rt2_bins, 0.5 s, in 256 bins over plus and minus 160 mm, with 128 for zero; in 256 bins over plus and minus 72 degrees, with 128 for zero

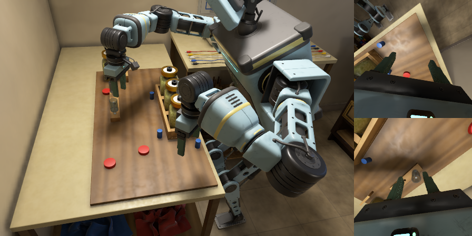R 601 -35 160, 0 1 -100, 51 86 0, 50. L 403 293 161, 0 1 -100, 70 72 1, 86. Base. Camera 595 833 735, -20 -74 -64, -97 22 5

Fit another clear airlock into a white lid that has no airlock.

0 150 118 109 128 128 128 139 128 128 128 128 128 128 55 128 128 128
